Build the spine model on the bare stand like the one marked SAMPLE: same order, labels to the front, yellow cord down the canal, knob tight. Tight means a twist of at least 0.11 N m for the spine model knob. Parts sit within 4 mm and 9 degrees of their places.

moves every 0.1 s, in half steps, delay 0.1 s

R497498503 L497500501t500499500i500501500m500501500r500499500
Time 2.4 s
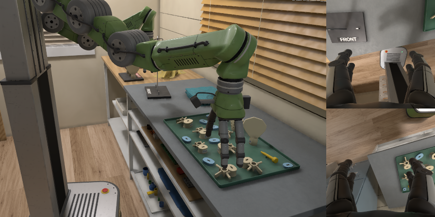C523 R541592401500600500490500600126t518426647i518574647m482574647r482426647e477539444 L483592601500600500510500400126t518574647i518426647m482426647r482574647e411555588

Rt500506500i500494500m500494500r500506500 L494504500500496500500t500494500i500506500m500506500r500494500
Rt500512500i500489500m500489500r500511500 L490508499500490500500t500488500i500512500m500512500r500488500
R497496501t500511500i500489500m500489500r500511500 L482518496500480500500t500489500i500512500m500512500r500488500
Rt500509499i500489499m500489499r500511499 L473528493500468500500t500491500i500511500m500511500r500489500
Rt500506500i500489500m500489500r500511500 L462542488500454500500t500494500i500511500m500511500r500489500e460526493
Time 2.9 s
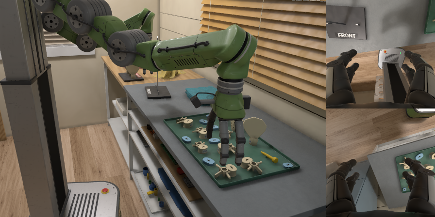C523 R541592401500600500490500600106t518439647i518561647m482561647r482439647e478538444 L479596600500600500524500403105t518561647i518440647m482440647r482560647e408559587

Rt500505500i500489500m500489500r500511500e502498501 L452552485500444500500t500495500i500511500m500511500r500489500e448532492
Rt500506500i500488500m500488500r500512500e501496503 L447558481498438499500t500495500i500511500m500511500r500489500e444544490
Rt500507500i500489500m500489500r500511500 L445560480498434499500t500493500i500511500m500511500r500489500
Rt500508500i500489500m500489500r500511500 L445564482500430500500t500492500i500511500m500511500r500489500
Rt500508500i500488500m500488500r500512500 L445564482500430500500t500491500i500510500m500510500r500490500
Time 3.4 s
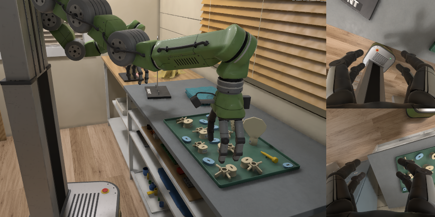C523 R541592401500600500490500600079t518449647i518544647m482544647r482456647e478538444 L466611595500600500573500432079t518551647i518456647m482456647r482544647e393571585

Rt500508500i500488500m500488500r500512500 L445564482500430500500t500491500i500505500m500505500r500495500
Rt500509500i500495500m500495500r500505500 L445564482500432500500t500491500i500503500m500503500r500497500
Rt500509500i500495500m500495500r500505500 L447566483499432502500t500497500i500501500m500501500r500499500
Rt500511500 L449566483499430502500t500494499i500515497m500515497r500485497
Rt500503500i500492499m500492499r500508499 L453568489500430500500t500498500i500501500m500501500r500499500
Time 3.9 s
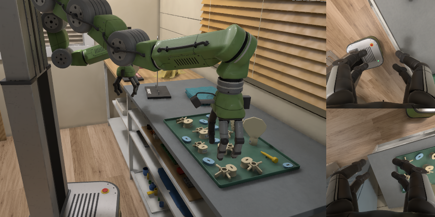C523 R541592401500600500490500600055t518463647i518534647m482534647r482466647e478538444 L452628590500600501599500488061t518541647i518464646m482464646r482536646e377578585

Rt500514497i500476494m500476494r500524494 L458570493498430499500t500491499i500510499m500510499r500490499
Rt500503500i500500499m500500499r500500499 L462572494498430499500t500499500i500493501m500493501r500507501
Ri500506501m500506501r500494501 L465572497500430500500
L467572498500430500500
L467576498500432500500i500497500m500497500r500503500
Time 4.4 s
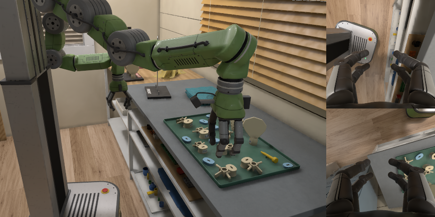C523 R541592401500600500490500600046t518468647i518530646m482530646r482470646e478538444 L443648588499600500587500550058t518537646i518463647m482463647r482537647e367578585

L471580499501432498500
L477586501501432498500
L481594500499432497500
L485600500499432497500
L487604500500434500500
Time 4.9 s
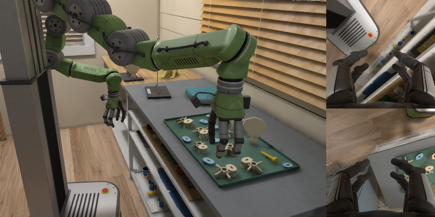C523 R541592401500600500490500600048t518468647i518532647m482532647r482468647e478538444 L437675588499600500536500593059t518538646i518462647m482462646r482538647e366580585

L489604501500438500500
L491592501501444498500
L494576500501452498500
L496556501501464498500
L496538501499478497500
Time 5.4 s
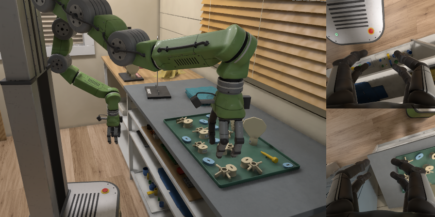C523 R541592401500600500490500600048t518468647i518532647m482532647r482468647e478538444 L436695588499600501496499600059t518538646i518462647m482462646r482538647e375585586

L496520501498488499500
hold
hold
hold
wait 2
R494496504
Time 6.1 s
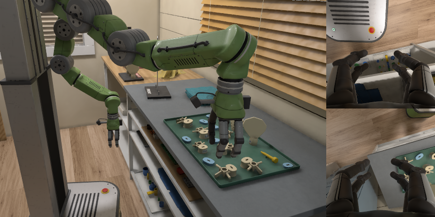C523 R541592401500600500490500600048t518468647i518532647m482532647r482468647e478538444 L435697588499600500490500600059t518538646i518462647m482462646r482538647e377585586

R494494504
hold
hold
hold
R501490511501494498500
R507482523503488499500
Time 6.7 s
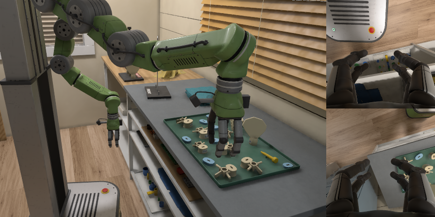C523 R541592402500600500490500599048t518468647i518532647m482532647r482468647e477539445 L435697588499600500490500600059t518538646i518462647m482462646r482538647e377585586

R514472540505476497500
R521462553507466498500
R520462561507462498500
R520464561508464496500
R514474549507472498500
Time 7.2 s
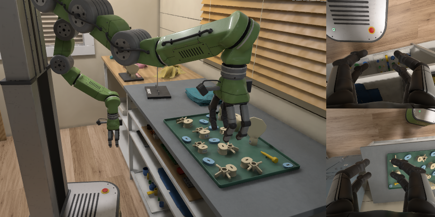C523 R546584414501600505464496593048t518468647i518532647m482532647r482468647e480539449 L435697588499600500490500600059t518538646i518462647m482462646r482538647e377585586

R509482532504482499500
R501490515503492499500
R498494506503496499500
hold
hold
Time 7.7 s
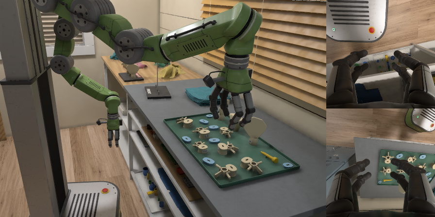C523 R548581419502600509453493588048t518468647i518532647m482532647r482468647e481538450 L435697587499600500490500600059t518538646i518462647m482462647r482538647e377585586

B501500501
B507499510
B519498526
B533497543
B542496554
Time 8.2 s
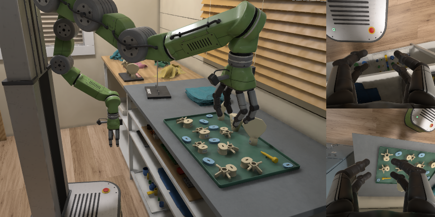C523 R557580427502600509449493586048t518468647i518532647m482532647r482468647e494538457 L437697590500600500485500599059t518538646i518462647m482462646r482538647e381585585

B546496559
R507504503 B544497558
B537497549
B525498534
B512499516
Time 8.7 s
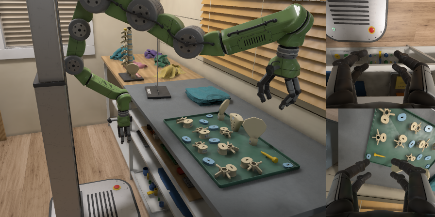C523 R600582465499600509433493574048t518468647i518532647m482532647r482468647e528538479 L449697600499600500466500594059t518538646i518462647m482462646r482538647e392585583

hold
L497498498501500498500
hold
hold
L502502504
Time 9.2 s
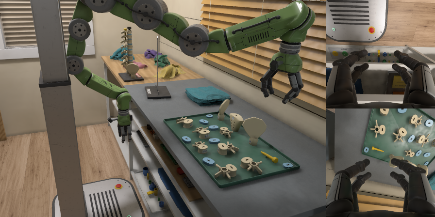C523 R600581467500600509432493573048t518468647i518532647m482532647r482468647e529538480 L448697600500600500465500594059t518538646i518462647m482462647r482538647e392585584

L501500503
hold
hold
hold
hold
